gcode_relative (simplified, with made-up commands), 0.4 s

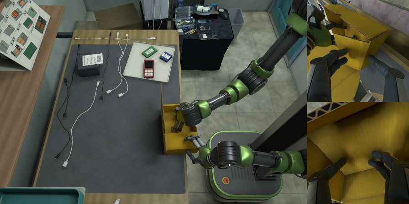R 524 -34 820, 25 -1 -97, 18 98 4, 55, tips 0 -36 144, 12 40 145, -12 32 146. L 477 117 888, 52 -62 -58, -4 66 -75, 50, tips 0 34 146, 12 -34 147, -12 -32 147. Base. Camera 623 476 1890, 1 -51 -86, -100 -1 -1

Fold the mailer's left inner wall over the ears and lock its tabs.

T1 G91 G1 X0.0 Y0.0 Z0.0 A0.0 B0.0 C0.0 S40.0
T1 M100 (middle) 0.0 1.3 0.0
T2 G91 G1 X0.6 Y-5.5 Z-6.4 A12.2 B-0.3 C0.8 S48.2
T2 M100 (index) 0.0 1.5 0.0
